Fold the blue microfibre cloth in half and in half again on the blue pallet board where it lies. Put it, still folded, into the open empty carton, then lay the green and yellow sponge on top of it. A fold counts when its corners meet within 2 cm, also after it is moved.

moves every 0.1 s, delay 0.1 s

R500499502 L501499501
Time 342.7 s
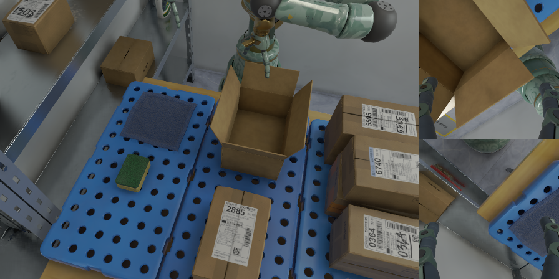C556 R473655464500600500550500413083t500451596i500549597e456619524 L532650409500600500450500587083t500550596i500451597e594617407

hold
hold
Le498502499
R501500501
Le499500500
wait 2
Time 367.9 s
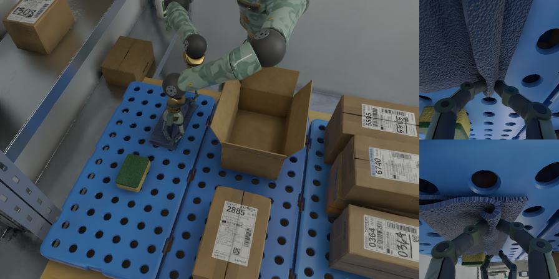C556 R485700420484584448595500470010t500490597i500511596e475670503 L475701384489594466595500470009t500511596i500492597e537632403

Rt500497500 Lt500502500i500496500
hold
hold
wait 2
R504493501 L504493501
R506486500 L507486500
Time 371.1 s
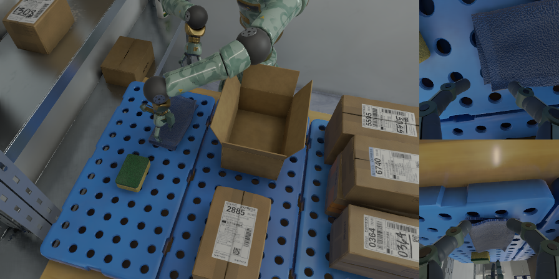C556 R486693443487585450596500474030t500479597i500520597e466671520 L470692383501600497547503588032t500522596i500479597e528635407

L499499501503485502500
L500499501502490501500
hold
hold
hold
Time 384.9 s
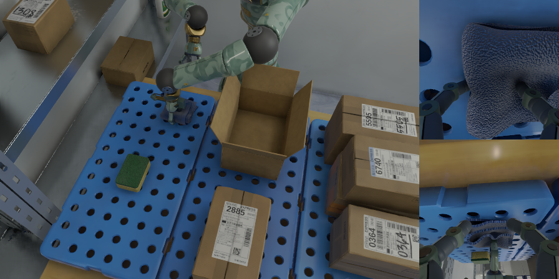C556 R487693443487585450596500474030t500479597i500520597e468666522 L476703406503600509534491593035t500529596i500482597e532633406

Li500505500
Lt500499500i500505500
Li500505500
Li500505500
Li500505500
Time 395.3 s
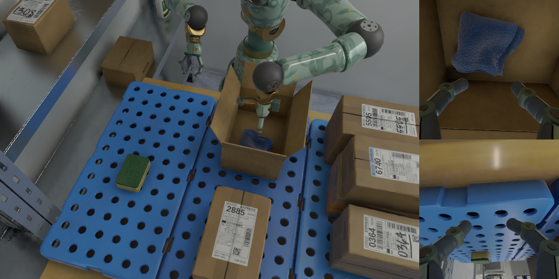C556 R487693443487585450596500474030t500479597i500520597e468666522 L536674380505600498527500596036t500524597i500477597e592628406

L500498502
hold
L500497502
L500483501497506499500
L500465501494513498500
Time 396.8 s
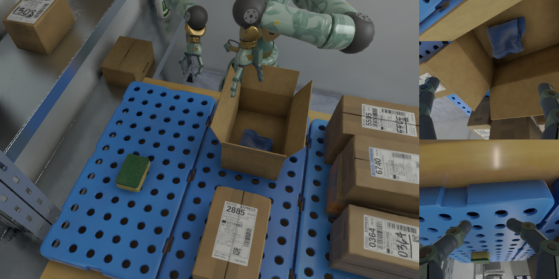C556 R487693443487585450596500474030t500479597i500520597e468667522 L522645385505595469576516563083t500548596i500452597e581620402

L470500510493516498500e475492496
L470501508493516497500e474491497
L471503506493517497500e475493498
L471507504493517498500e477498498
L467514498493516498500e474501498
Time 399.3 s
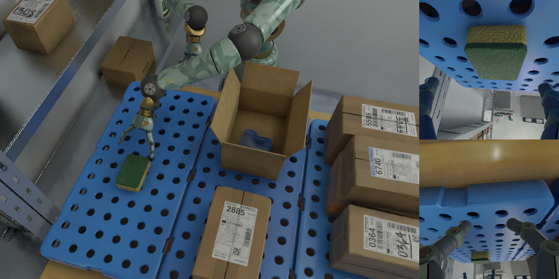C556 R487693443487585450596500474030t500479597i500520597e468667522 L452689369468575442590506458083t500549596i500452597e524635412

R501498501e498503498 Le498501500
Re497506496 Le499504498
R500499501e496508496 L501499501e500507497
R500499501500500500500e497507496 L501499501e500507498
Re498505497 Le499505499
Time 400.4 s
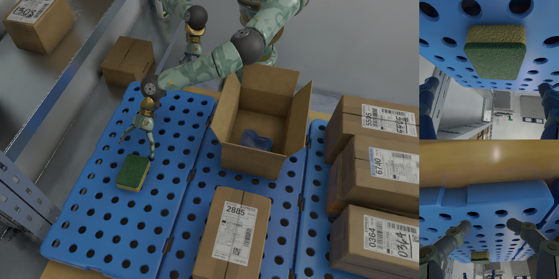C556 R487693443487586450596500474030t500479597i500520597e466670521 L452689369468575442590506458083t500549596i500452597e525637409

Le491488505
Le491487506
Le491490506
Le490491507
hold
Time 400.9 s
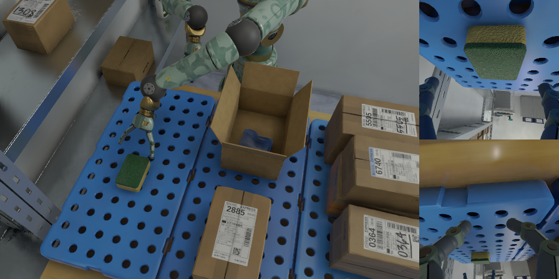C556 R487693443487586450596500474030t500479597i500520597e466670521 L452689369468575442590506458083t500549596i500452597e522631411

Le494498504
hold
hold
hold
L502499502
L503499502500499500500
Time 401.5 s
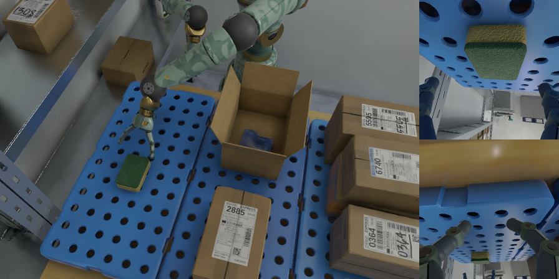C556 R487693443487586450596500474030t500479597i500520597e466670520 L452689369468575442590506458083t500549596i500452597e521628412

hold
hold
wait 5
L500509498e497516502
L499519494499500500500e494529504
L499522492e493532507
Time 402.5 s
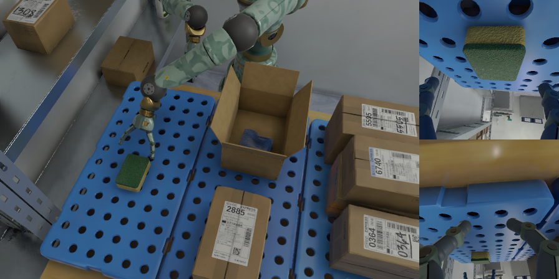C556 R487693443487586450596500474030t500479597i500520597e466670521 L452690368468575442591506458083t500549596i500452597e520630412

L500519493e492530508
L500515496
L500511498
L501505500
hold
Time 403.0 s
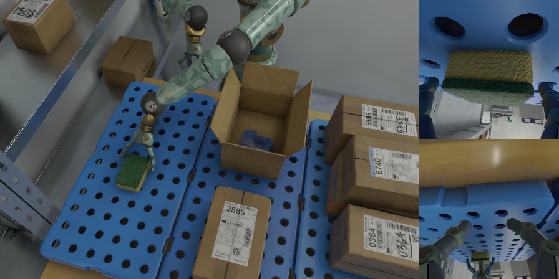C556 R487693443487586450596500474030t500479597i500520597e466670521 L451701364468575441591506458083t500549596i500452597e517643416

hold
Lt500491501i500512500
Lt500487500
Lt500488500i500511500
Lt500492499i500509499
Lt500494500i500504500
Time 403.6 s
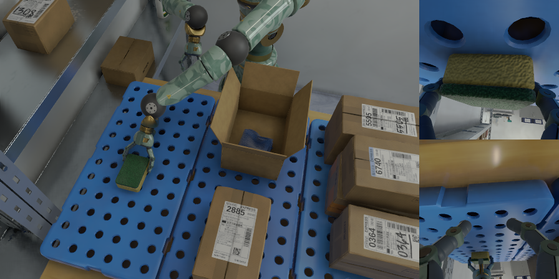C556 R487693443487586450596500474030t500479597i500520597e466670521 L451701364468575441591506458064t500538597i500463597e517644417

Lt500494500i500504500
Lt500497500i500502500
Lt500500501i500510500
Lt500494501i500518499
Lt500490500i500523497
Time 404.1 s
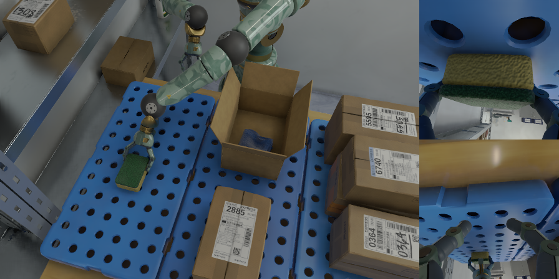C556 R487693443487586450596500474030t500479597i500520597e466670521 L451701364468575441591506458059t500535596i500465597e517644417

Lt500487499i500520497
Lt500487498i500518496
Lt500489499i500513498
Lt500492500i500509499
Lt500494500i500507499
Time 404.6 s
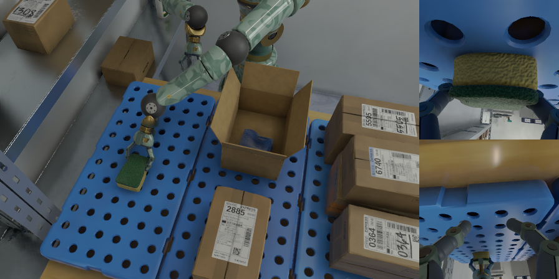C556 R487693443487586450596500474030t500479597i500520597e466670521 L451701364468575441591506458041t500530596i500478596e517644417

Lt500495500i500506500
Lt500496500i500505500
L503498503t500497500i500505500
Li500505499
Lt500497500i500505499
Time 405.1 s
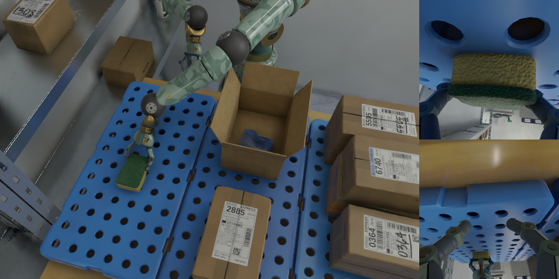C556 R487693443487586450596500474030t500479597i500520597e466670521 L452701364468575441591506458046t500531597i500474597e518643416

Li500505499
hold
L502496503
L503486505t500496500
L506474508i500506500e514482486
L515467514
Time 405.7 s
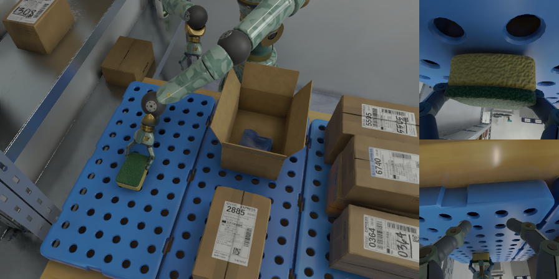C556 R486693443487586450596500474030t500479597i500520597e466670521 L452699365468575441591506458049t500532597i500472597e519641415

L525464520500500500500t500496500
L530465524
L531467526
L531468526
L531468525t500495500i500508499
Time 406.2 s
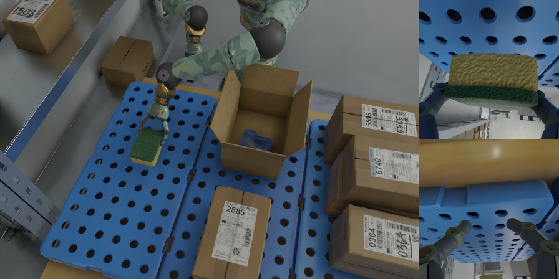C556 R487693443487586450596500474030t500479597i500520597e466670521 L464681374468574441591506458050t500532597i500472597e537625403

L531467525i500509499
L531467525e529484498
L531468525i500508499
L528470524i500507499
L517481515t500496500
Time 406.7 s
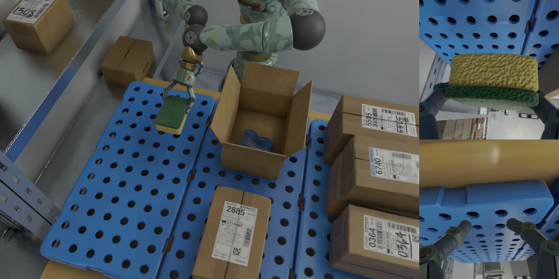C556 R487693443487586450596500474030t500479597i500520597e466670521 L482663387468574441591505458049t500532597i500472597e556617401

L506493506
hold
Li500506500
hold
hold
L499499501
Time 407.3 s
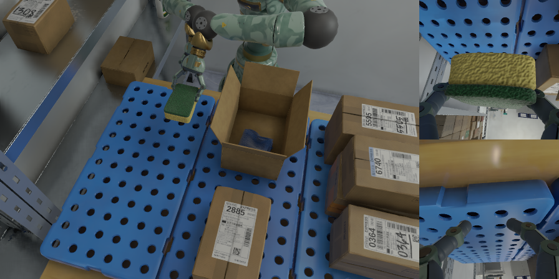C556 R487693443487586450596500474030t500479597i500520597e466670521 L486658390469574441591505458050t500532597i500472597e561616401

L499499500
hold
L500499501
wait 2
R500500501
L501500501
Re502495502 Le497495500
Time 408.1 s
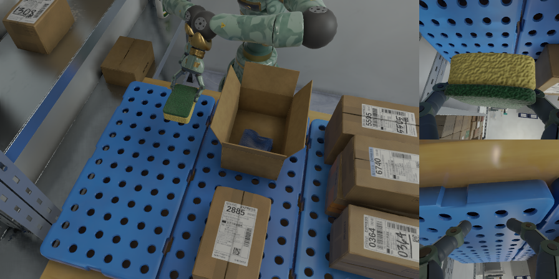C556 R487693443487586450596500474030t500479597i500520597e466670521 L486658390469574441591505458050t500532597i500472597e560616401

R501500501e504491503 L500500502e496490500
Re505490504 Le495489500
Re505489504 Le495489500
Re505488504 L501500501e495487500
Re506487504 Le495487500
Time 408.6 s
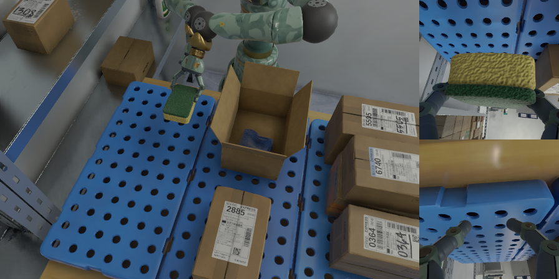C556 R487693443487586450596500474030t500479597i500520597e469665523 L486659390469574441591505458050t500532597i500472597e559610401

R500500502e506486504 Le494487500
Re506486504 Le493486501
Re506486503 Le494487501
R500499501e506487502 L500498501e494489501
Re505489501 Le495490501
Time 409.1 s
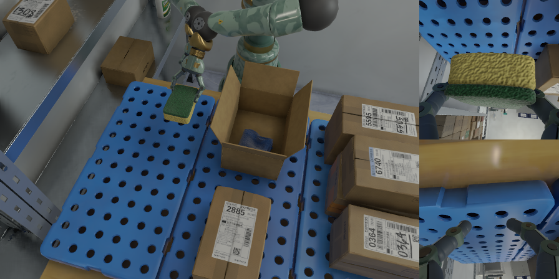C556 R486693443487586450596500474030t500479597i500520597e472657525 L486659390469575441591505458050t500532597i500472597e556603401

Re504491500 Le495492501
R501498501 L501499502
Re501496500 L501498502e498497500
hold
hold
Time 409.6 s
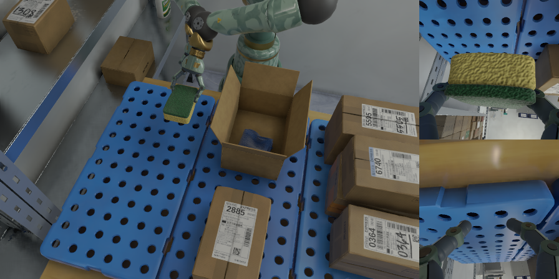C556 R487693443487586450596500474030t500479597i500520597e474654525 L486658390468575441591505458050t500532597i500472597e555600401

hold
hold
L518486508504501498500e522502498
L537474513507501497500e545502498
L545472513508501497500
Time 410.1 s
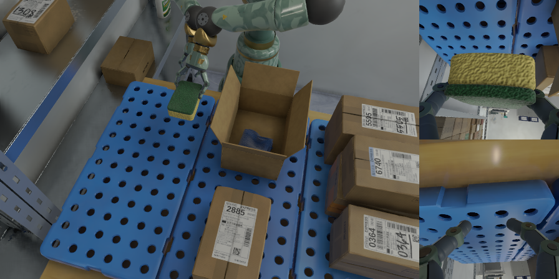C556 R486693443487586450596500474030t500479597i500520597e474654525 L491655392470578445591505458050t500532597i500472597e559600401

L546475511507502497500
L548481506505501498500
L550487499502500499500
L551494494501500499500
L551499490
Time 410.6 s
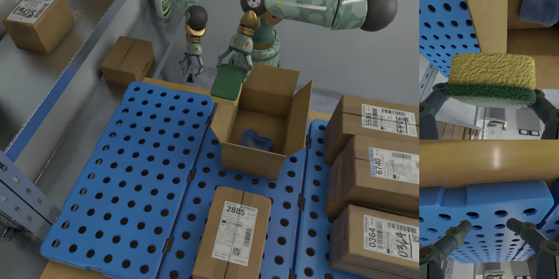C556 R487693443487586450596500474030t500479597i500520597e473654525 L520645393472583452590506457050t500532597i500472597e595611408

L548507488
L543517488e536529534
L530531489e524523527
L515544491e512509514
L505550493e503492500
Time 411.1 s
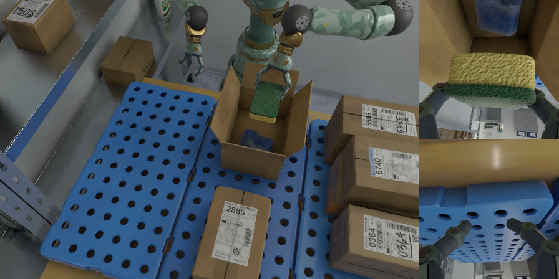C556 R487693443487586450596500474030t500479597i500520597e473654525 L539655386472583452590506457050t500532597i500472597e611624421

L500551494e494482488
L499551495e485479480
L499549496e477482476
L500538498e476488479
L500526500e480493484
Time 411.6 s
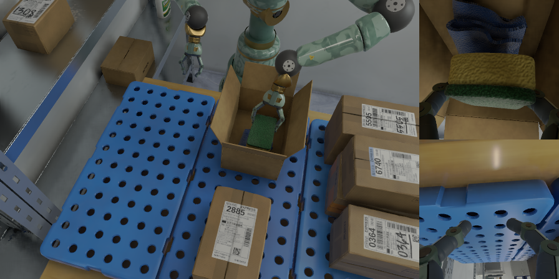C556 R487693443487586450596500474030t500479597i500520597e473654525 L539683383472584453590505457050t500532597i500472597e606616415

R500499502 L500520501e482496487
L500517501t500496500e483498489
L500510501t500500501i500502500
Lt500506500i500492500
Lt500510500i500486500
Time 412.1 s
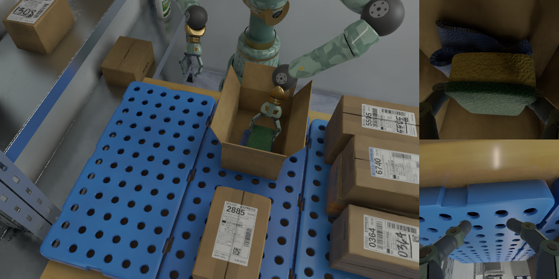C556 R486693443487586450596500474030t500479597i500520597e473654525 L538693382472584453590506457053t500534597i500471597e597614409

Lt500509499i500487499
Lt500507499i500491499
Lt500503499i500496499
Li500499500
Lt500499500
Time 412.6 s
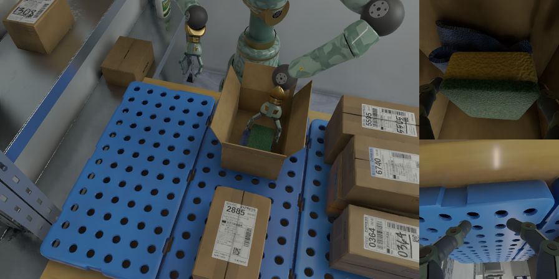C556 R487693443487586450596500474030t500479597i500520597e473654525 L538693382472584453590506457077t500544596i500456597e597614409

hold
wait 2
L500483501
L500467502e519495510
L502459504e521492513
L502455505
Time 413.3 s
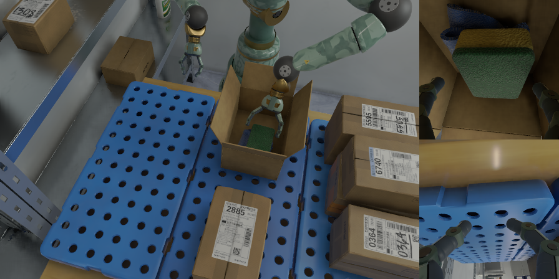C556 R487693443487586450596500474030t500479597i500520597e473654525 L539684383472584453590506457076t500543596i500457597e602613411

L501452506
L501451506
L502451507
L502451507e510502509
L502451507
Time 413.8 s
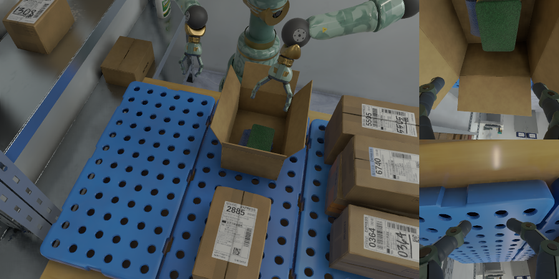C556 R487693443487586450596500474030t500479597i500520597e473654525 L539658385472584453590505457076t500543596i500457597e612610419

L502454507
L501471505
hold
hold
hold
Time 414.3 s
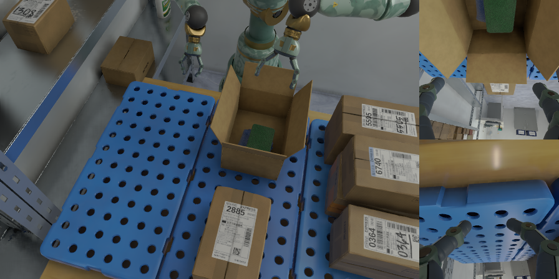C556 R487693443487586450596500474030t500479597i500520597e473654525 L540642387472584453590506457076t500543596i500457597e614611421

hold
hold
hold
hold
hold
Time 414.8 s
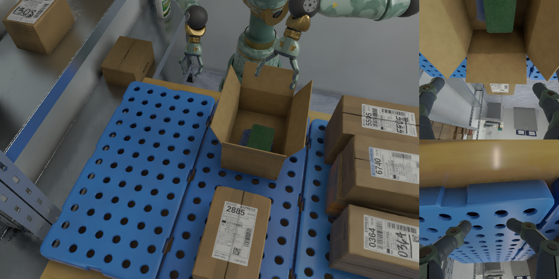C556 R487693443487586450596500474030t500479597i500520597e473654525 L540642387472584453590506457076t500543596i500457597e614611421

hold
hold
hold
hold
hold
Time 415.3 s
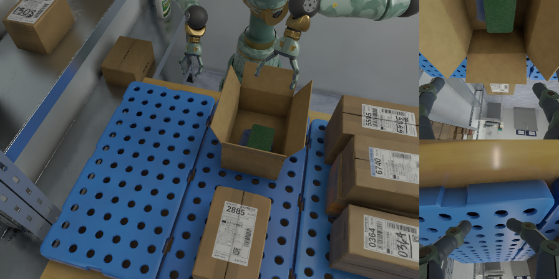C556 R487693443487586450596500474030t500479597i500520597e473654525 L540642387472584453590506457076t500543596i500457597e614611421

done
